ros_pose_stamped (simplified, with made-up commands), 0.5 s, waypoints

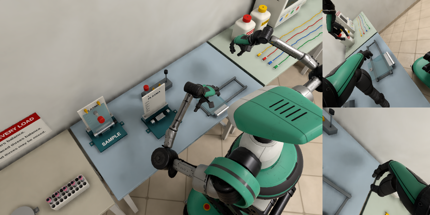R 424 -465 194, 4 -6 -100, 100 -8 5, 19, tips 15 30 124, 24 64 125, 7 64 126, -10 40 66, -22 39 60. L 372 -119 137, 0 1 -100, 19 98 1, 96, tips 15 31 111, 21 -125 111, 4 -125 112, -13 -126 109, -30 -122 88. Base. Camera 79 531 1201, 36 -38 -85, -76 -65 -3
right_pose: {position: {x: 0.4242, y: -0.4650, z: 0.1944}, orientation: {x: 0.734, y: 0.679, z: -0.006, w: 0.036}}
right_gripper: {position: 0.0191}
right_thumb: {thumb_x: 0.0151, thumb_y: 0.0300, thumb_z: 0.1240}
right_index: {index_x: 0.0238, index_y: 0.0639, index_z: 0.1251}
right_middle: {middle_x: 0.0066, middle_y: 0.0642, middle_z: 0.1256}
right_ring: {ring_x: -0.0098, ring_y: 0.0402, ring_z: 0.0661}
right_little: {little_x: -0.0216, little_y: 0.0391, little_z: 0.0596}
left_pose: {position: {x: 0.3717, y: -0.1194, z: 0.1369}, orientation: {x: -0.093, y: -0.996, z: -0.005, w: 0.002}}
left_gripper: {position: 0.0960}
left_thumb: {thumb_x: 0.0150, thumb_y: 0.0314, thumb_z: 0.1114}
left_index: {index_x: 0.0212, index_y: -0.1250, index_z: 0.1113}
left_middle: {middle_x: 0.0039, middle_y: -0.1254, middle_z: 0.1123}
left_ring: {ring_x: -0.0126, ring_y: -0.1258, ring_z: 0.1088}
left_little: {little_x: -0.0295, little_y: -0.1216, little_z: 0.0876}
base: {forward: 0.0000, left: 0.0000, turn_left: 0.000}

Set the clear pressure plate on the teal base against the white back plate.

right_pose: {position: {x: 0.4244, y: -0.4651, z: 0.1941}, orientation: {x: 0.734, y: 0.679, z: -0.006, w: 0.036}}
right_gripper: {position: 0.0195}
right_thumb: {thumb_x: 0.0153, thumb_y: 0.0298, thumb_z: 0.1240}
right_middle: {middle_x: 0.0066, middle_y: 0.0641, middle_z: 0.1255}
right_ring: {ring_x: -0.0098, ring_y: 0.0402, ring_z: 0.0655}
right_little: {little_x: -0.0214, little_y: 0.0392, little_z: 0.0596}
left_pose: {position: {x: 0.3724, y: -0.1949, z: 0.0602}, orientation: {x: -0.093, y: -0.996, z: -0.005, w: 0.002}}
left_thumb: {thumb_x: 0.0150, thumb_y: 0.0322, thumb_z: 0.1107}
left_index: {index_x: 0.0211, index_y: -0.1247, index_z: 0.1107}
left_middle: {middle_x: 0.0039, middle_y: -0.1254, middle_z: 0.1122}
left_little: {little_x: -0.0299, little_y: -0.1211, little_z: 0.0880}
